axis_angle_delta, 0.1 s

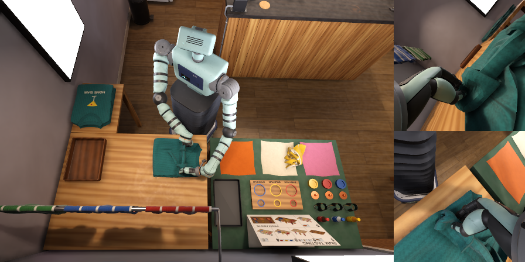R 368 159 45, 31 -43 -85, -49 69 -53, 2, tips 14 33 103, 18 48 104, 4 48 104. L 535 265 43, 34 -40 -85, -49 70 -53, 1, tips 14 -36 103, 17 -50 105, 4 -49 105. Base. Camera 737 451 1495, -32 -18 -93, -58 82 4

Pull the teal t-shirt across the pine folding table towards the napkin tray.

right position: -0.1 0.2 0.0; gripper: 0.0; thumb: 0.2 2.6 -1.4; index: -0.2 -1.7 -0.8; middle: 0.0 -0.8 -0.4
left position: -0.1 0.2 0.1; gripper: 0.0; thumb: 0.3 -2.5 -1.4; index: -0.1 2.1 -0.9; middle: 0.0 1.0 -0.5
base: 0.0 0.0 0.0
